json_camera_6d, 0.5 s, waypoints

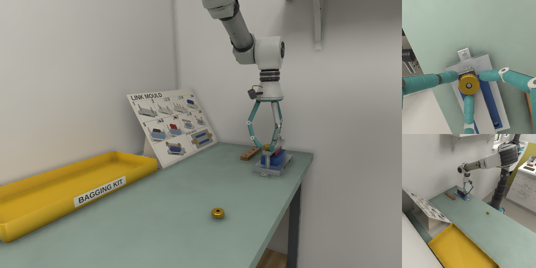R 216 37 780, 4 97 22, -15 -21 97, 36, tips 0 -24 199, 21 12 199, -21 12 199. Base. Camera 309, -4 -97 -22
{"arm": {"position": [0.216, 0.037, 0.780], "rotation": [-0.988, 0.070, -0.138, -0.149, -0.212, 0.966], "gripper": 0.036, "thumb": [0.000, -0.024, 0.199], "index": [0.021, 0.012, 0.199], "middle": [-0.021, 0.012, 0.199]}, "base": [0.000, 0.000, 0.000]}

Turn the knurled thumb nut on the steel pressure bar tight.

{"arm": {"position": [0.216, 0.037, 0.779], "rotation": [-0.176, 0.224, -0.959, -0.983, -0.001, 0.181], "gripper": 0.036, "thumb": [0.000, -0.024, 0.199], "index": [0.021, 0.012, 0.199], "middle": [-0.021, 0.012, 0.199]}, "base": [0.000, -0.001, 0.000]}
